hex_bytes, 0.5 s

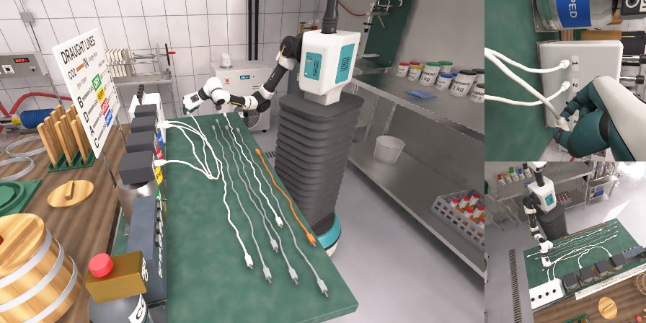R -301 521 1258, -43 72 54, -78 0 -63, 4, tips 15 34 124, 16 60 125, 7 45 63, -10 42 56, -22 42 51. Base. Camera 1444, 0 56 83, 100 1 0

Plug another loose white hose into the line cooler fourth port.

7DA8637A37A480C7ADFFF800800800800800800800800800800800800800800800800800800
